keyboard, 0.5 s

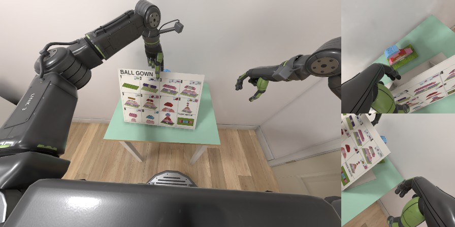R 305 331 335, 0 100 -1, -37 1 93, 54, tips 15 13 124, 24 81 125, 6 81 125, -10 41 66, -21 39 60. L -56 340 465, -1 88 -48, -4 -48 -88, 64, tips 14 -10 124, 24 -85 125, 6 -92 124, -10 -40 64, -21 -39 56. Base. Head 3 55. Camera 1343, 0 82 57, 100 0 0

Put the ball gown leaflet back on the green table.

L> a10 r44 w9 i2 x3 middle 0 6 1 ring 0 0 1 little 0 0 1
